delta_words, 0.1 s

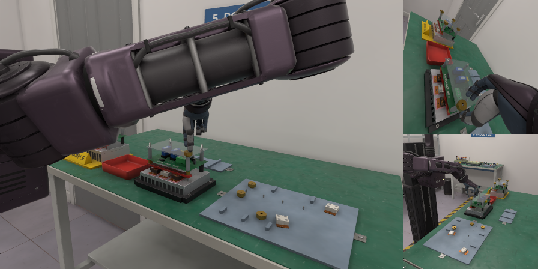R -27 184 633, 0 100 0, -10 0 100, 30, tips 12 18 104, 20 60 106, 6 61 105, -8 34 55, -18 33 50. Base. Camera 324, 1 24 97, 100 -2 0

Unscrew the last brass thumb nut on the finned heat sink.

R left 2 down 15 tipaway 0 open 1t500499500i500500500m500501500l500500500 B500500500
